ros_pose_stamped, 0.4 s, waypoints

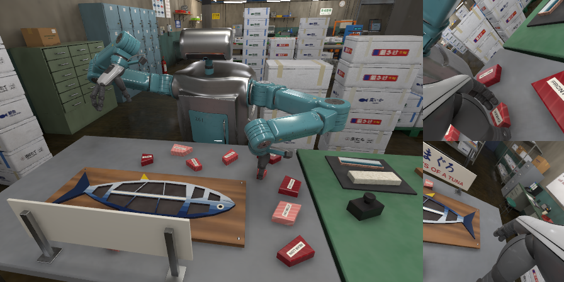R 460 -253 239, 0 0 -100, 94 -35 0, 96, tips 15 -12 123, 21 106 124, 4 106 125. L 396 300 27, 0 0 -100, 100 8 0, 46, tips 15 -17 124, 21 -78 125, 4 -78 125. Base. Camera 1042 372 492, -81 -33 -48, -37 93 -2
right_pose: {position: {x: 0.4598, y: -0.2527, z: 0.2389}, orientation: {x: -0.821, y: -0.570, z: 0.000, w: 0.001}}
right_gripper: {position: 0.0960}
right_thumb: {thumb_x: 0.0150, thumb_y: -0.0120, thumb_z: 0.1231}
right_index: {index_x: 0.0212, index_y: 0.1057, index_z: 0.1242}
right_middle: {middle_x: 0.0041, middle_y: 0.1064, middle_z: 0.1253}
left_pose: {position: {x: 0.3956, y: 0.2999, z: 0.0274}, orientation: {x: 0.679, y: 0.734, z: -0.002, w: 0.001}}
left_gripper: {position: 0.0460}
left_thumb: {thumb_x: 0.0153, thumb_y: -0.0167, thumb_z: 0.1245}
left_index: {index_x: 0.0212, index_y: -0.0777, index_z: 0.1254}
left_middle: {middle_x: 0.0044, middle_y: -0.0778, middle_z: 0.1254}
base: {forward: 0.0000, left: 0.0000, turn_left: 0.000}

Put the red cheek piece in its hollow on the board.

right_pose: {position: {x: 0.4604, y: -0.2522, z: 0.2381}, orientation: {x: -0.819, y: -0.574, z: 0.000, w: 0.001}}
right_index: {index_x: 0.0212, index_y: 0.1056, index_z: 0.1243}
right_middle: {middle_x: 0.0040, middle_y: 0.1063, middle_z: 0.1253}
left_pose: {position: {x: 0.3956, y: 0.2999, z: 0.0214}, orientation: {x: 0.674, y: 0.738, z: -0.001, w: 0.000}}
left_gripper: {position: 0.0328}
left_thumb: {thumb_x: 0.0153, thumb_y: -0.0230, thumb_z: 0.1245}
left_index: {index_x: 0.0212, index_y: -0.0696, index_z: 0.1254}
left_middle: {middle_x: 0.0045, middle_y: -0.0698, middle_z: 0.1254}
base: {forward: 0.0005, left: 0.0002, turn_left: 0.000}
